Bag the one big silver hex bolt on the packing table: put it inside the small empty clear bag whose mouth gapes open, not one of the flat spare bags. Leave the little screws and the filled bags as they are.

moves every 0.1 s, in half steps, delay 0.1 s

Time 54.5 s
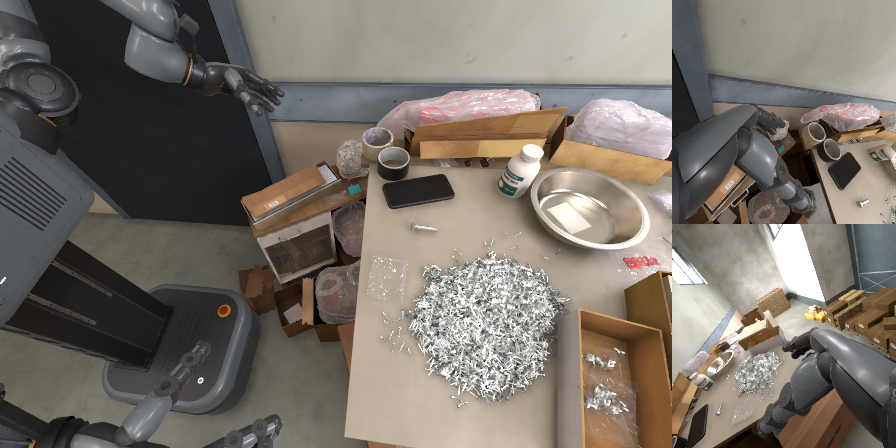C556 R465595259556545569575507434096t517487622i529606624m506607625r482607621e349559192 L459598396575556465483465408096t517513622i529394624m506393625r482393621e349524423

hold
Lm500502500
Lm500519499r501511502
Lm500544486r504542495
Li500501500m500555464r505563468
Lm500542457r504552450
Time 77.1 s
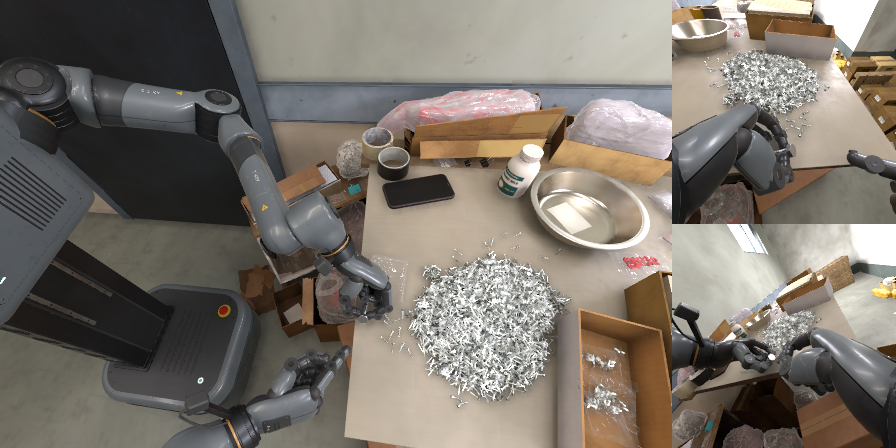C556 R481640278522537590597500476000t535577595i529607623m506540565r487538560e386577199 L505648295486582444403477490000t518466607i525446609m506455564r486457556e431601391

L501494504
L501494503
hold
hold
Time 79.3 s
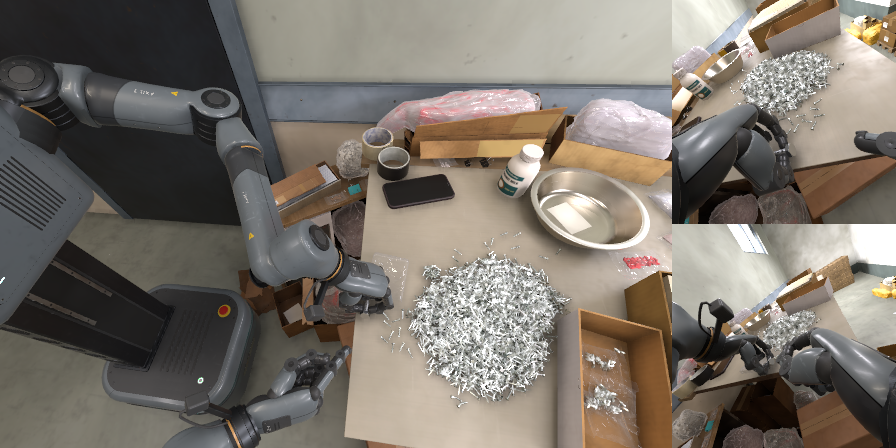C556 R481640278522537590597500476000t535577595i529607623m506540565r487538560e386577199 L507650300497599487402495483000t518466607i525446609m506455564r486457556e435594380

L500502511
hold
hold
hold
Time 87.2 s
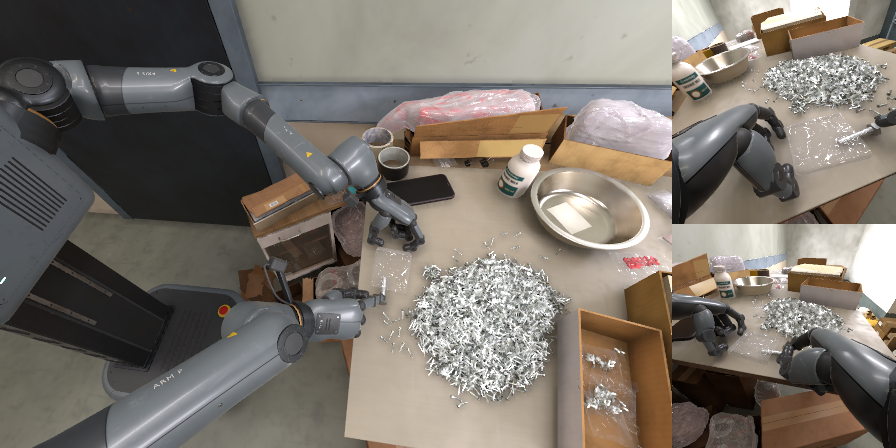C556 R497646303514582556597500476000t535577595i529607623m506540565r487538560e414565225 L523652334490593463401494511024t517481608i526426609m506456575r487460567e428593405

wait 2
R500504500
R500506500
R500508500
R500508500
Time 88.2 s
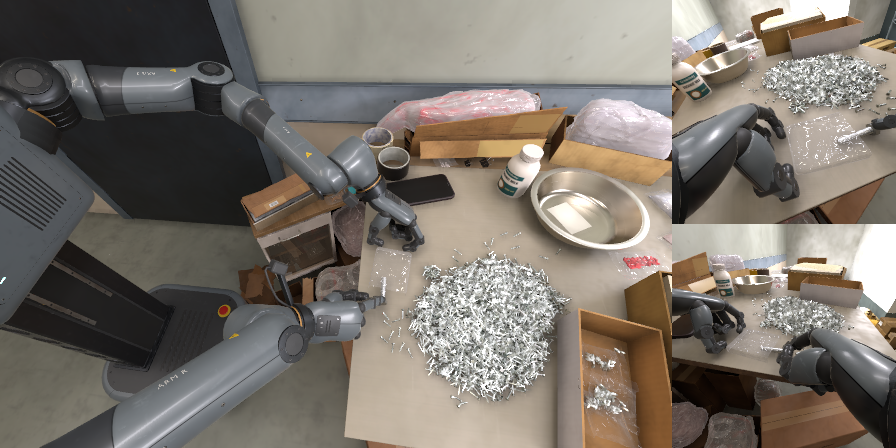C556 R498648302514581556597499476000t535577595i529607623m506540565r487538560e414567226 L523651334490593463401494511024t517481608i526426609m506456575r487460567e428593405

Ri500504497
Ri500503497
Ri500502499
hold
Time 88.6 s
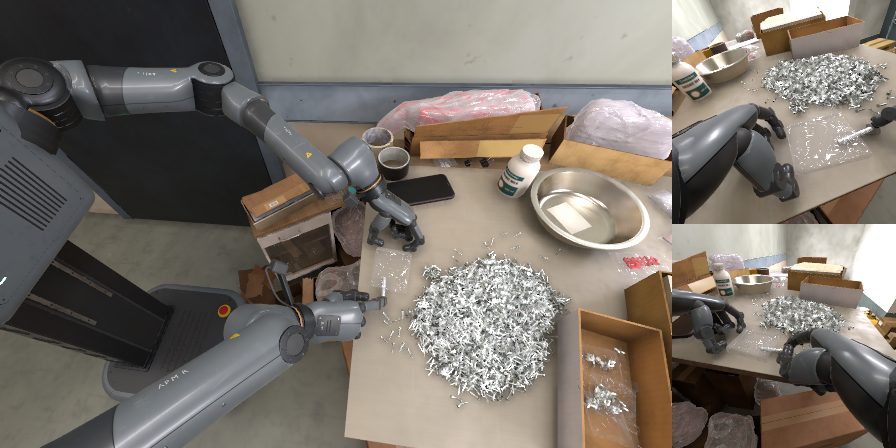C556 R498648302514582556597500476000t535577595i530611620m506540565r487538560e414566226 L523652334490593463401494511024t517481608i526426609m506456575r487460567e428593405

Ri500499500
Ri500499500
R500502500
R499504497
R498504495
R498502493
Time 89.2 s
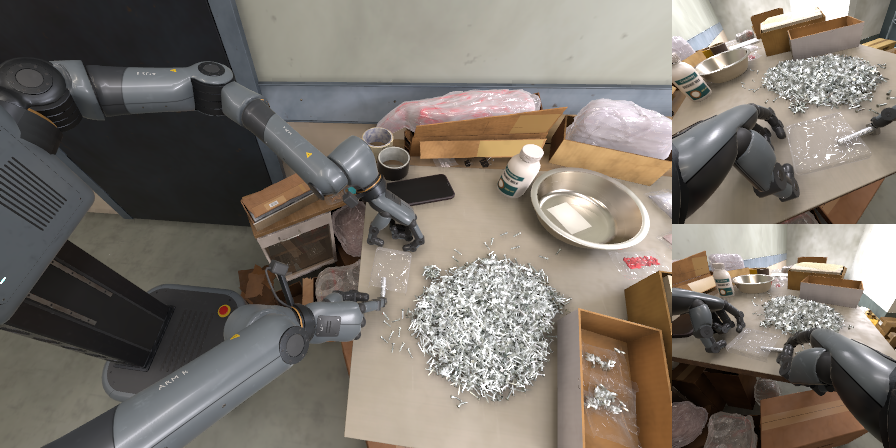C556 R497649302514582556597500476000t535577595i530610620m506540565r487538560e414566225 L523652335490593463401494511024t517481608i526426609m506456575r487460567e428593405

Ri500499501
R499502496
hold
hold
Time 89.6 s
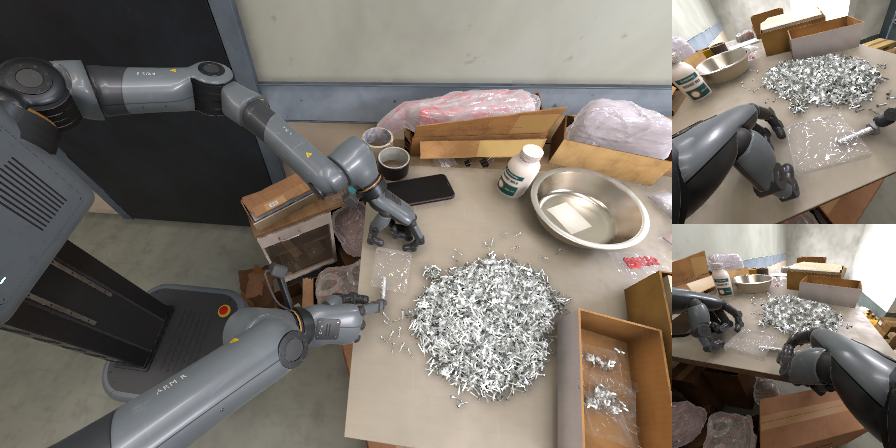C556 R497649301514582556597500476000t535577595i530610621m506540565r487538560e414566225 L523652334490593463401494511024t517481608i526426609m506456575r487460567e428593405

hold
R500496500
R499492502
R502492507
R502496511i500501500
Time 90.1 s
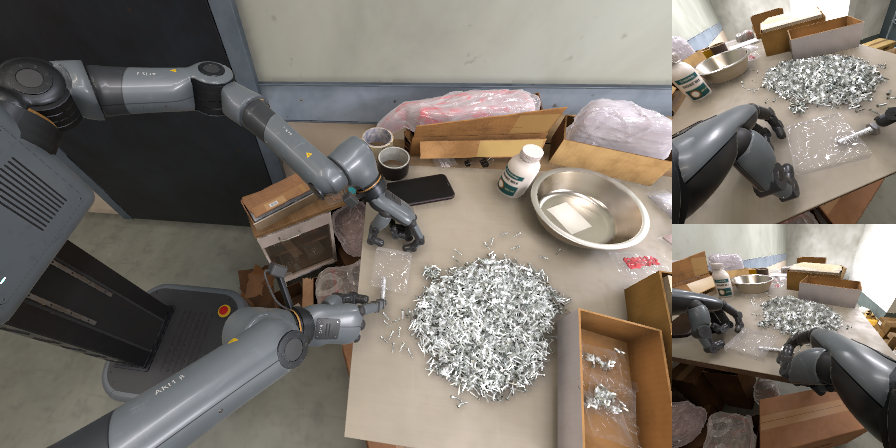C556 R497648302514582556597500476000t535577595i529609621m506540565r487538560e414566225 L523652334490593463401494511024t517481608i526426609m506456575r487460567e428593405

R502500511
R502502507
R501504503
R500504500
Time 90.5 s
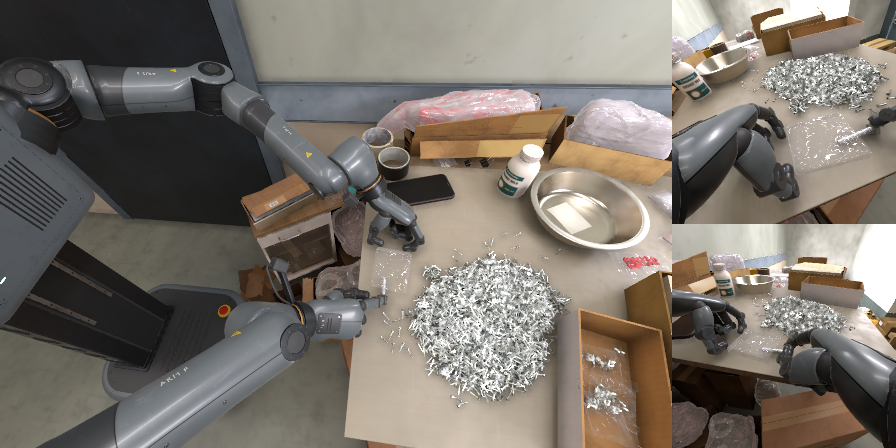C556 R498648303514582556597500476000t535577595i530610621m506540565r487538560e415566226 L523652335490593463401494511024t517481608i526426609m506456575r487460567e428593405

hold
Ri500501499
R500502500
hold
Ri500499500
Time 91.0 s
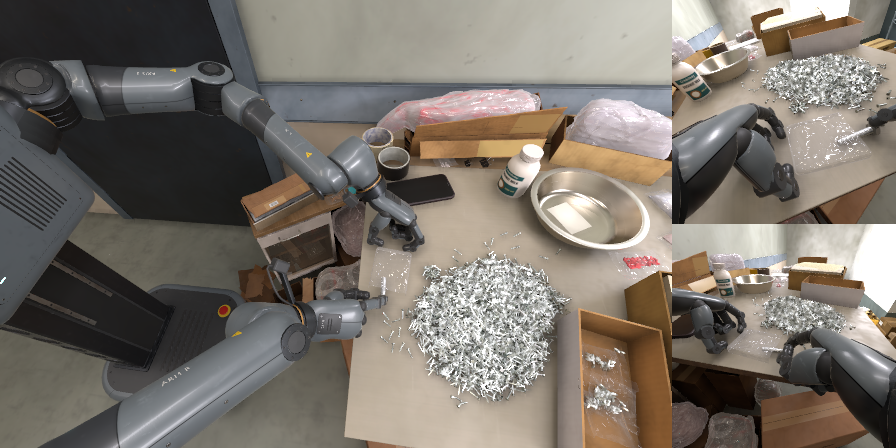C556 R498649303514582556597500476000t535577595i530611620m506540565r487538560e415567226 L523652335490593463401494511024t517481608i526426609m506456575r487460567e428593405

R498500499
R499500497
R498502495i500499500
R498502493
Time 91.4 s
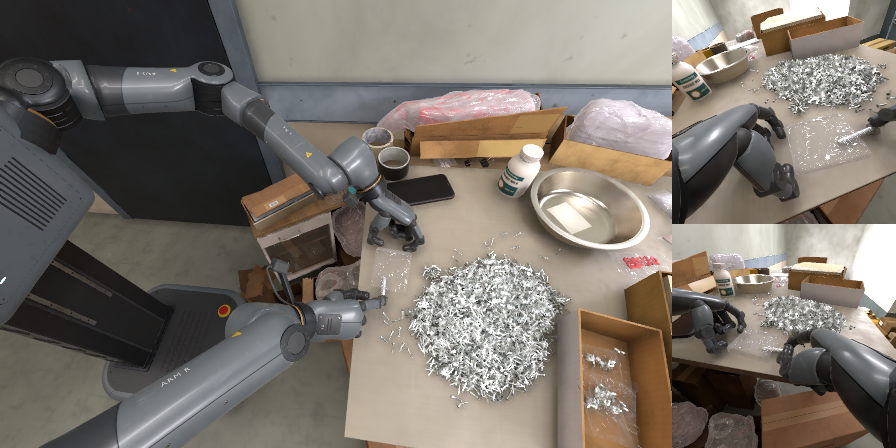C556 R498649303514582556597500476000t535577595i530610620m506540565r487538560e414567226 L523652335490593463401494511024t517481608i526426609m506456575r487460567e428593405

Ri500499501
R499502497i500498501
hold
hold
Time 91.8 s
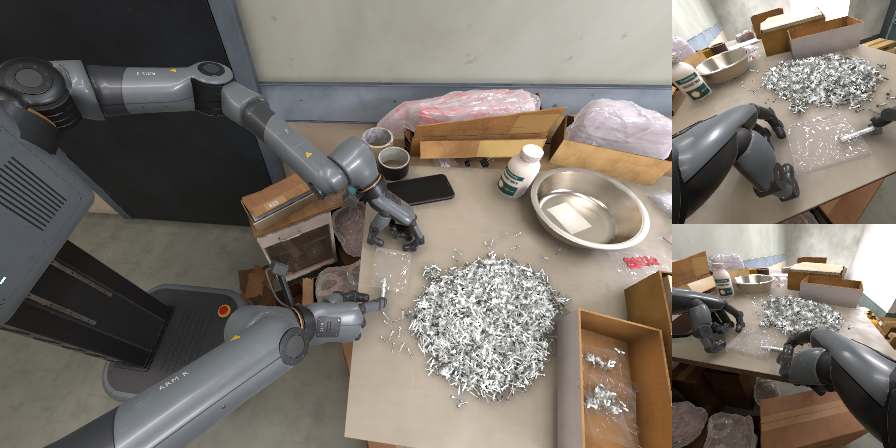C556 R498649302514582556597499476000t535577595i530610620m506540565r487538560e414567225 L523652334490593463401494511024t517481608i526426609m506456575r487460567e428593405

hold
L499500497
L496500494500498500500
L492500493
Ri500499501 L492500493500496500500
R499500502 L494500494
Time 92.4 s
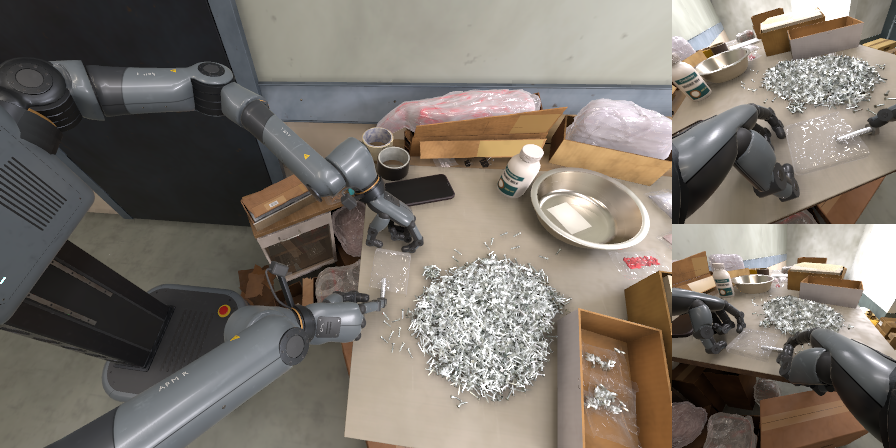C556 R498649302514582556597499476000t535577595i530610620m506540565r487538560e414567225 L522652333491593463401494509024t517481608i526426609m506456575r487460567e428594405

R501500504 L494500494
R502500507
R503500510499500502500i500499500
R502500511
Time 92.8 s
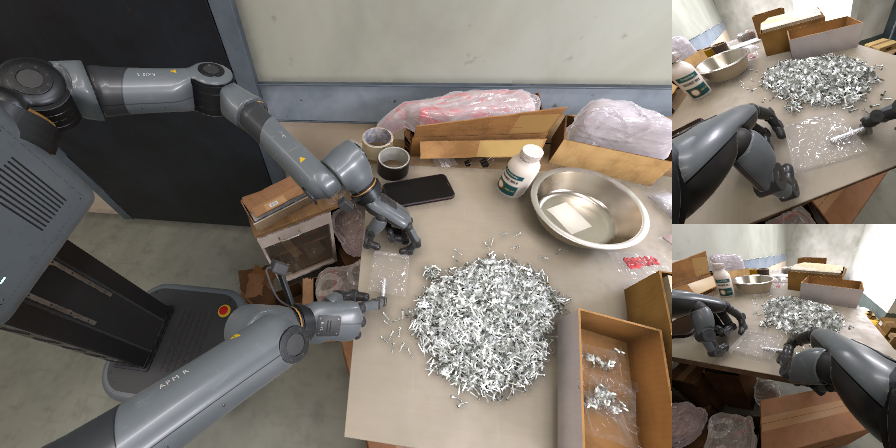C556 R498649303514582556597499476000t535577595i530610621m506540565r487538560e415567226 L521652332491593463401494508024t517481608i526426609m506456575r487460567e428594405

R501500509
R500496506
hold
R499496502
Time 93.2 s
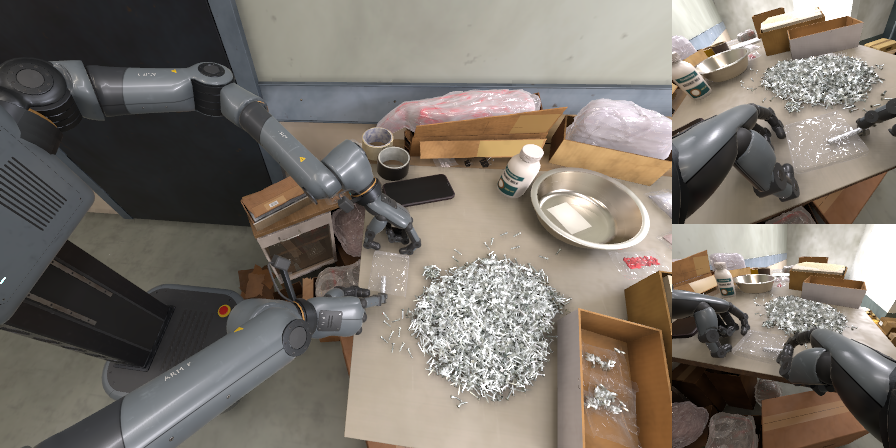C556 R498648304514582556597500476000t535577595i530610621m506540565r487538560e415567227 L521652332491593463401494508024t517481608i526426609m506456575r487460567e428594405

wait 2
Ri500501500
hold
R501500498
R500500494
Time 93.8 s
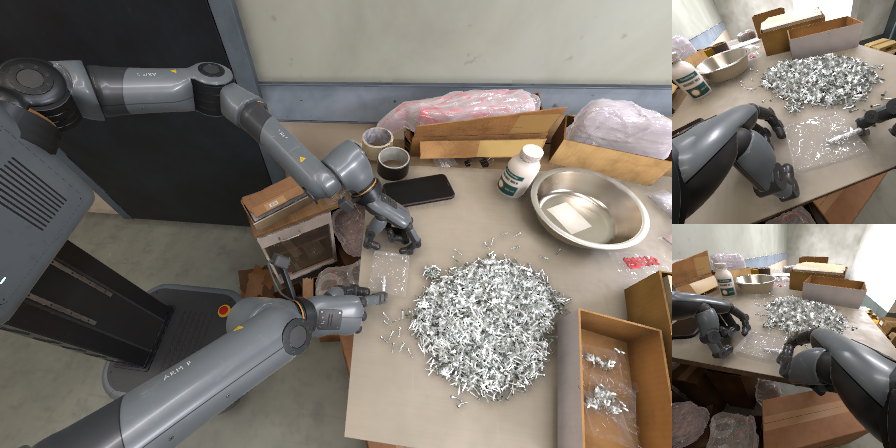C556 R498648305513582556597500476000t535577595i530611621m506540565r487538560e415566227 L521652332491593463401494508024t517481608i526426609m506456575r487460567e428594405

R498500493
R498502493
R499504496
R501506498
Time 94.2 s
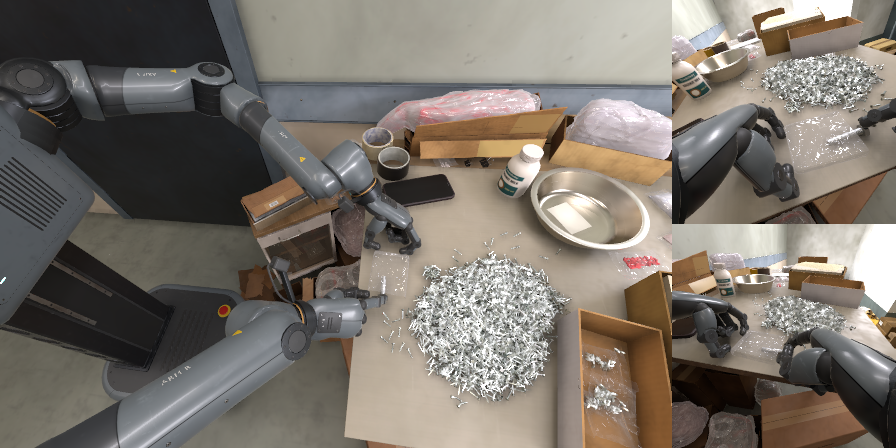C556 R498648303514582556597500476000t535577595i530611621m506540565r487538560e415566226 L521652332491593463401494508024t517481608i526426609m506456575r487460567e428594405

R500506500
R500506500
hold
hold
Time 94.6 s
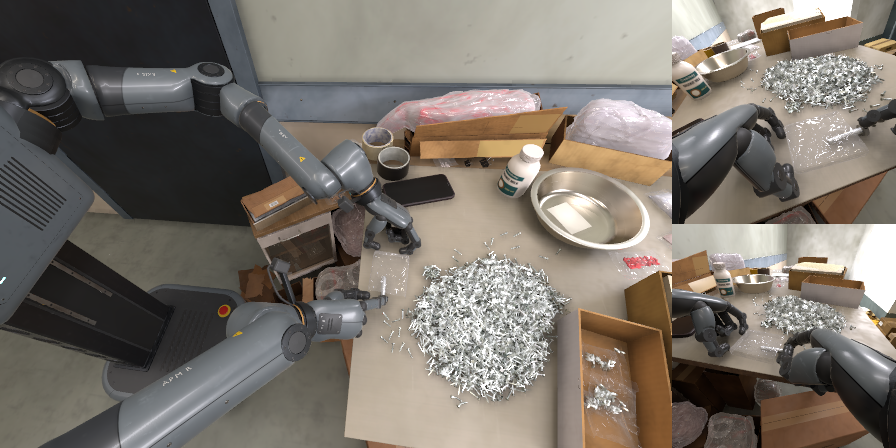C556 R498649303514582556597499476000t535577595i530611621m506540565r487538560e415567226 L521651332491593463401494508024t517481608i526426609m506456575r487460567e428594405

R497504501
hold
Ri500499500
R500504500
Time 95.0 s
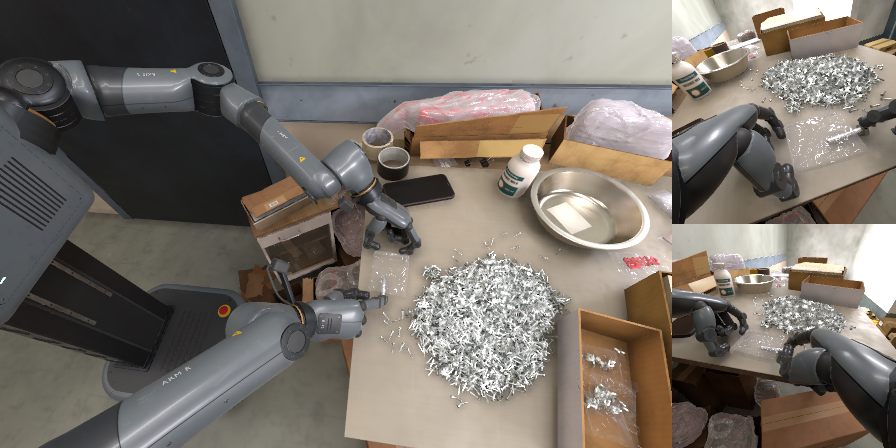C556 R498649303514582556597499476000t535577595i530611620m506540565r487538560e415567226 L521652332491593463401494508024t517481608i526426609m506456575r487460567e428594405

hold
Ri500498500
hold
R498506499
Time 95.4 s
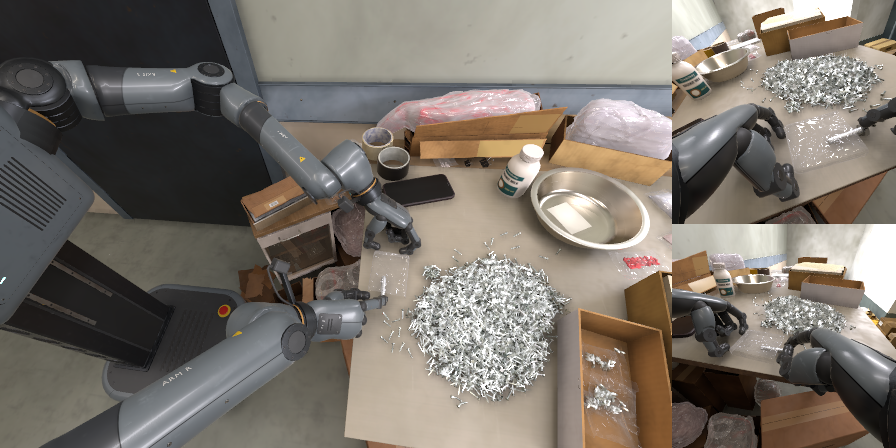C556 R498649303514582556597499476000t535577595i530611620m506540565r487538560e415567226 L521652332491593463401494508024t517481608i526426609m506456575r487460567e428594405

R498506499i500497501
R499506497i500499501
R498506495
R498506493i500498501
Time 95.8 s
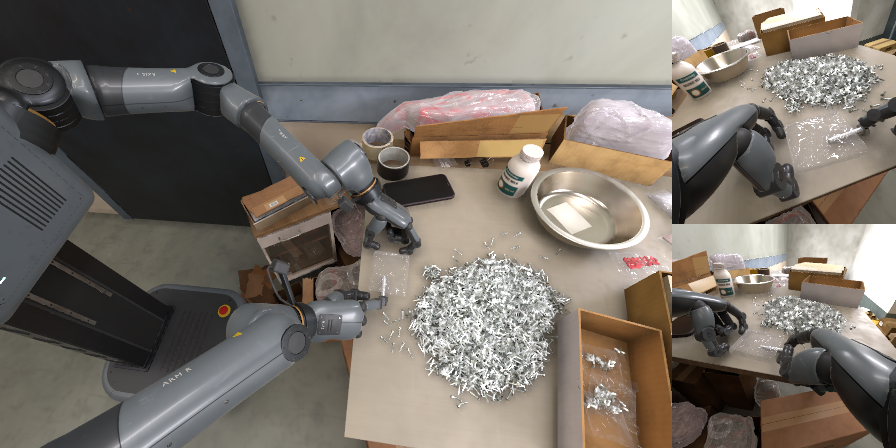C556 R498649303514582556597499476000t535577595i530611620m506540565r487538560e415567226 L521651332491593463401494508024t517481608i526426609m506456575r487460567e428594405

R498506493i500497501
Ri500497502
Ri500497502
hold
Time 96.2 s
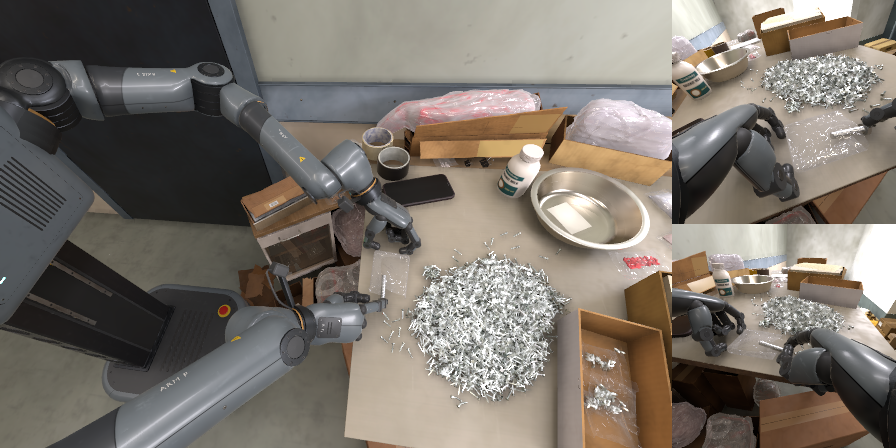C556 R498649302514582556597499476000t535577595i530611620m506540565r487538560e414567225 L521651332491593463401494508024t517481608i526426609m506456575r487460567e428594405

hold
Ri500498500 L501500496
R497508501 L498500495
L496500492
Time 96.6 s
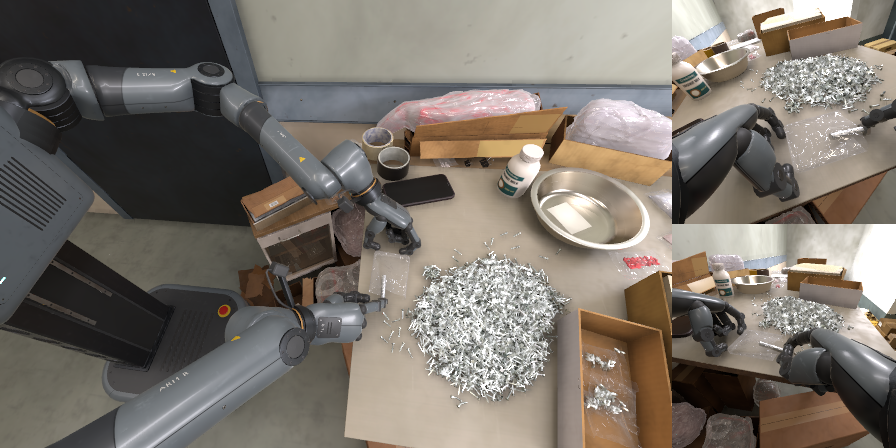C556 R498649302515582556597499476000t535577595i530610620m506540565r487538560e414567225 L521651332491593463401494508024t517481608i526426609m506456575r487460567e428594405

Ri500497501 L494502492
L495502490
L495502490
L497500490
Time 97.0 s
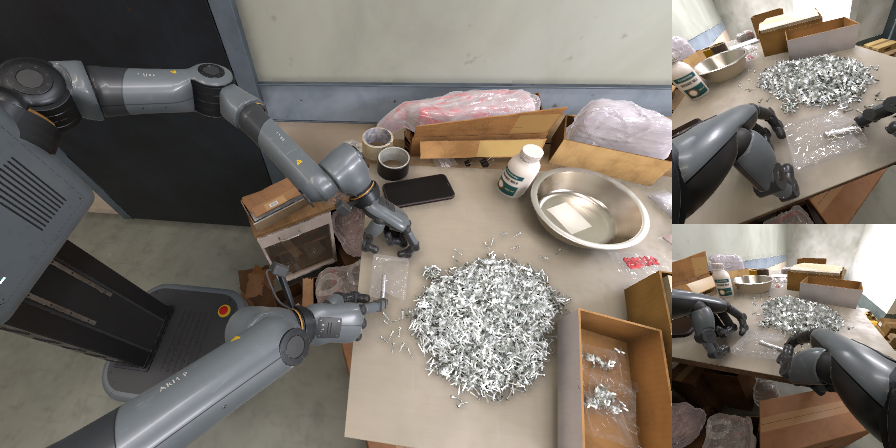C556 R498649302515582556597499476000t535577595i530610620m506540565r487538560e414567225 L520651330491593463401494508024t517481608i526426609m506456575r487460567e428595405

L498500495
L499500497
hold
Ri500497502
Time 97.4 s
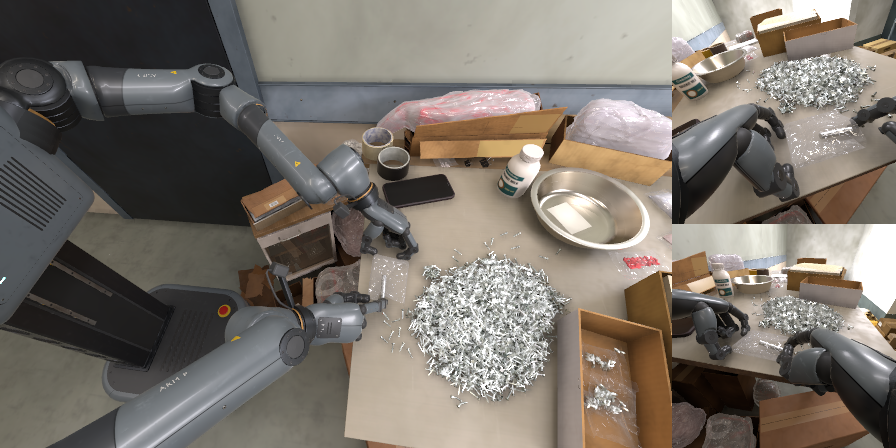C556 R498649302515582556597499476000t535577595i530610620m506540565r487538560e414567225 L519651329491593463401494508024t517481608i526426609m506456575r487460567e428595405

hold
Ri500496502
Ri500497501 L501502498
Ri500497501
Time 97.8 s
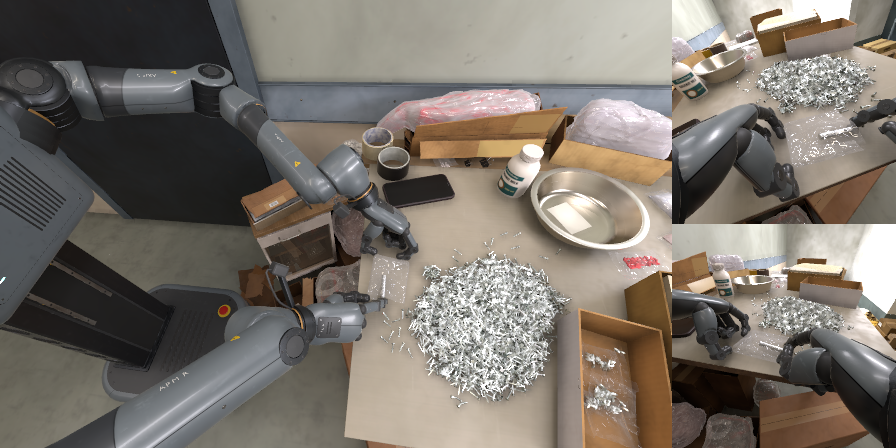C556 R498649302515582556597499476000t535577595i530610621m506540565r487538560e414567225 L519651329491593463401494508024t517481608i526426609m506456575r487460567e428595405

Ri500498501 L499502496
Ri500497501
Ri500498501
Ri500497501
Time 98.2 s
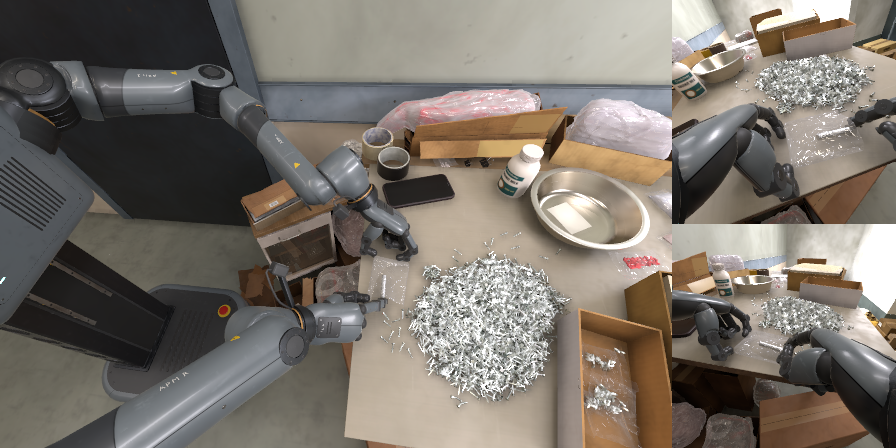C556 R498649302515582556597499476000t535577595i530610621m506540565r487538560e414567225 L519651328491593463401494508024t517481608i526426609m506456575r487460567e428595404

Ri500498500
Ri500497500
hold
R497504501
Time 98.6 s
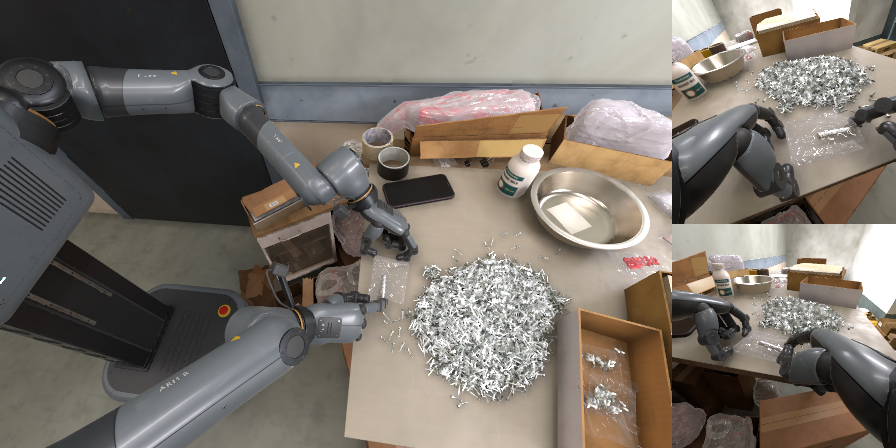C556 R498649302515582556597499476000t535577595i530610620m506540565r487538560e414567225 L519652328491593463401494508024t517481608i526426609m506456575r487460567e428595404

R499502504i500496502
R499500504i500497502
R497496503i500496502
R496496499i500497501
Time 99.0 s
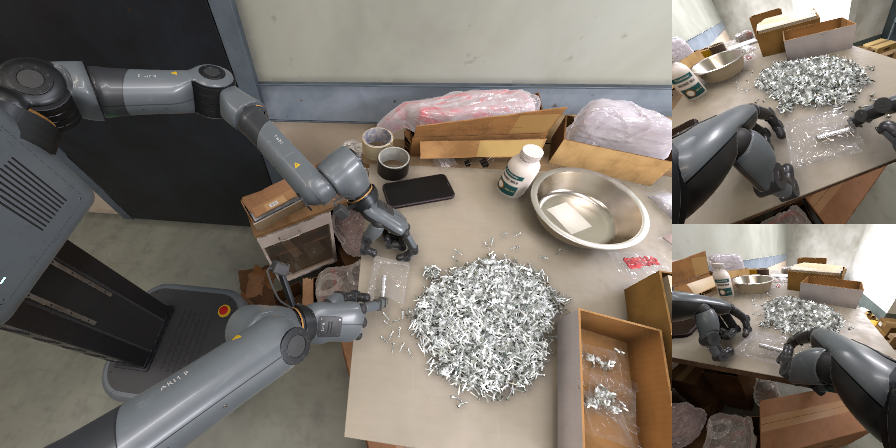C556 R498648302514582556597499476000t535577595i529609621m506540565r487538560e414567226 L519652329491593463401494508024t517481608i526426609m506456575r487460567e428595404

R498496495
R499504491i500499500
R497512490i500501500
R496516492
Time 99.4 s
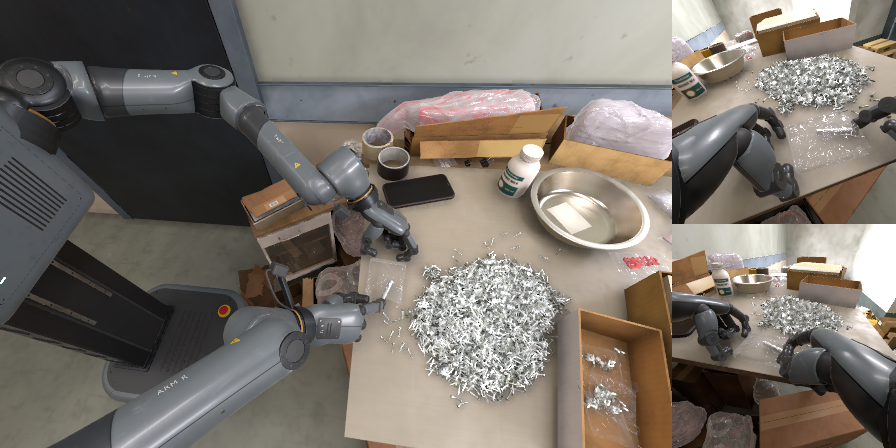C556 R498649301514582556597500476000t535577595i529608621m506540565r487538560e414567225 L519652329491593463401494508024t517481608i526426609m506456575r487460567e428595404

R498520495i500501500
hold
hold
hold
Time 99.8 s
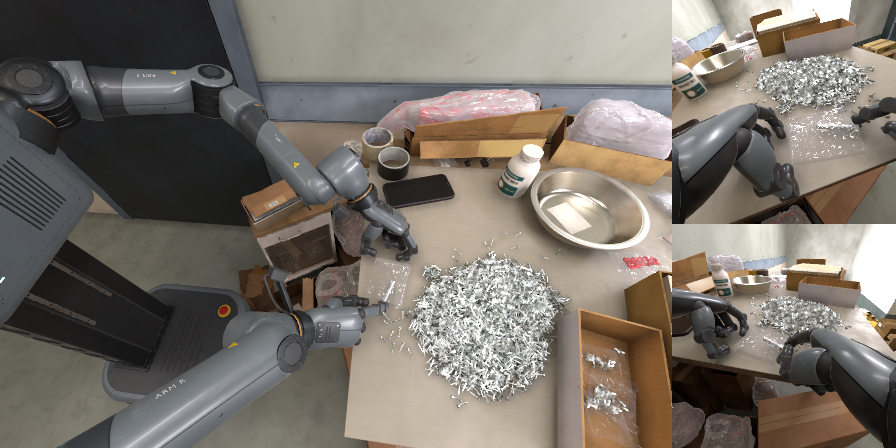C556 R498650300515582556597498476000t535577595i530614619m506540565r487538560e413568224 L519651328491593463401494508024t517481608i526426609m506456575r487460567e428595404

hold
hold
Ri499493503
Ri499492503
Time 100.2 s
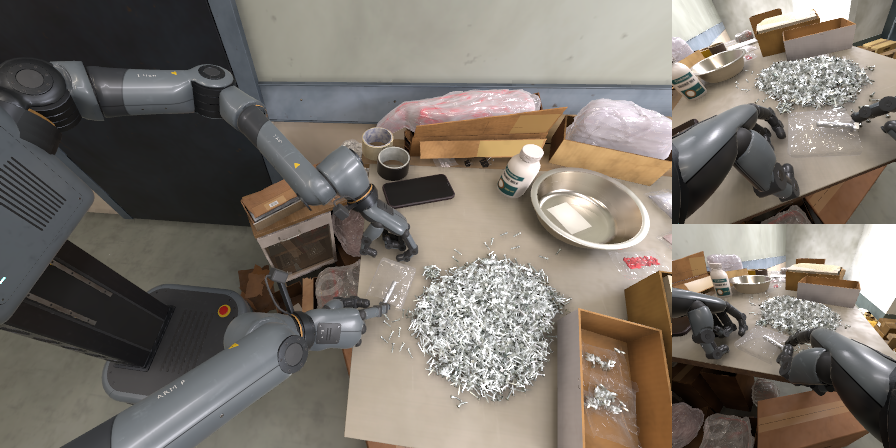C556 R498650300515582556597498476000t535577595i530615619m506540565r487538560e413568224 L519652328491593463401494508024t517481608i526426609m506456575r487460567e428595404

Ri499491503 L500500500
Ri499490504
Ri499490504
Ri499490504
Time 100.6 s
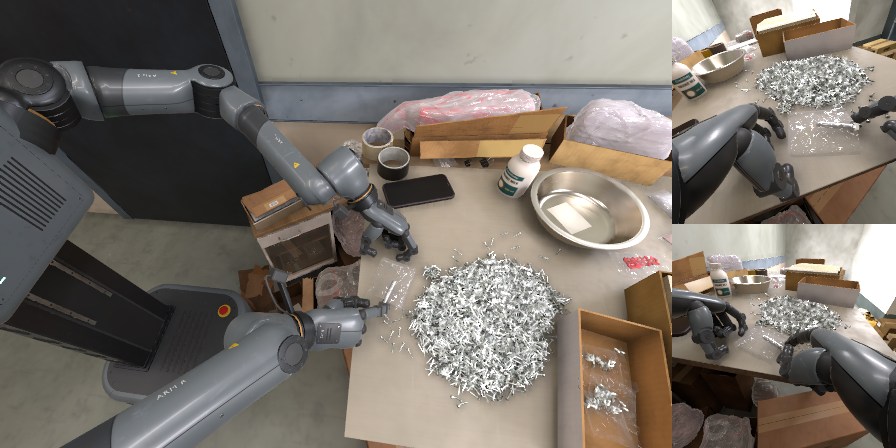C556 R498650300515582556597498476000t535577595i530613619m506540565r487538560e413568224 L519651328491593463401494508024t517481608i526426609m506456575r487460567e428595405

Ri499488504
hold
Ri499489504
Ri499490503
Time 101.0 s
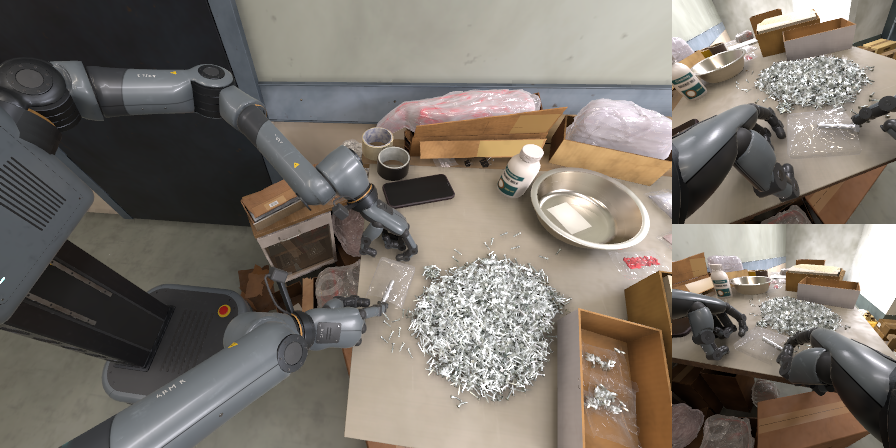C556 R498649300516581556597498476000t535577595i529609621m506540565r487538560e413568224 L519651328491593463401494508024t517481608i526426609m506456575r487460567e428595405

Ri499491503
hold
hold
Ri500495501 L508502501500504500500
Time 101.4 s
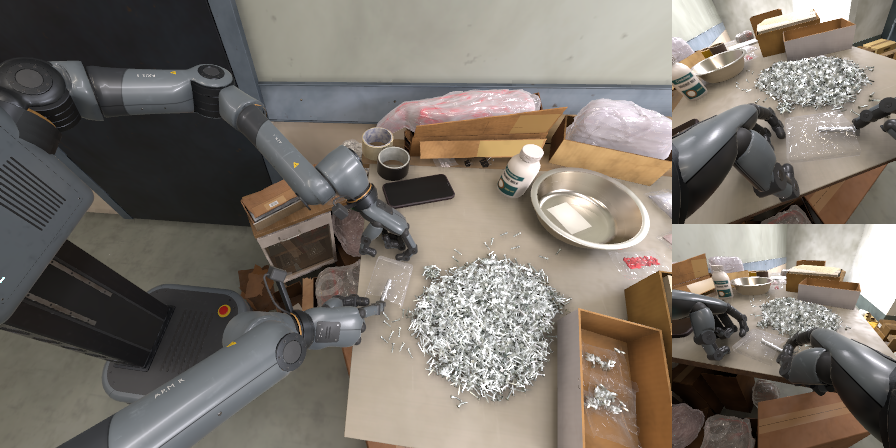C556 R498649300516581556597497476000t535577595i529606622m506540565r487538560e413568224 L519651329491593463401494508024t517481608i526426609m506456575r487460567e428595405

Ri500496501 L512502502500508500500
Ri500497501 L516502501500512500500
Ri500498501 L519502500500514500500
Ri500498501 L520500498500514500500
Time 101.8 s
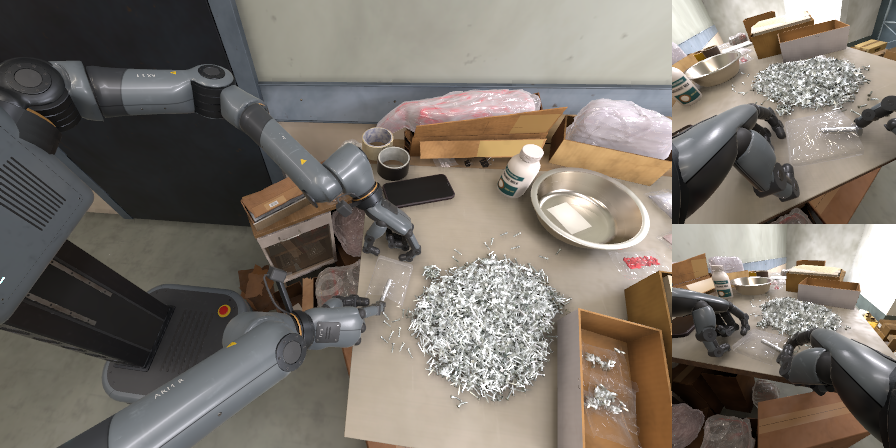C556 R498649300516581556597497476000t535577595i529607621m506540565r487538560e413568224 L521651329489593464401494515024t517481608i526426609m506456575r487460567e429594403

R496516499 L515500495500510500500
Ri500498501 L507500492500506500500
Ri500498501 L501504490
Ri500498501 L499504491
